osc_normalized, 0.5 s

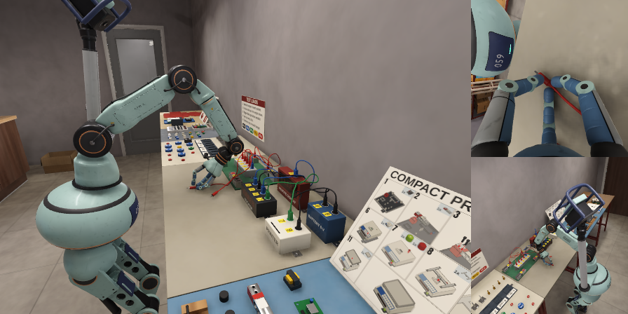R 334 65 15, -68 8 -73, 72 -9 -69, 14, tips 0 -19 147, 11 5 145, -13 6 145. Base. Camera 236 -956 499, 25 91 -33, 96 -27 -1

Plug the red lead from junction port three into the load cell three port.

[0.000, 0.000, 0.000, 0.000, 0.000, 0.000, 0.35, 0.000, 0.000, 0.000, 0.028, 0.031, 0.009, -0.039, 0.037, 0.011, 0.000, 0.000, 0.000]
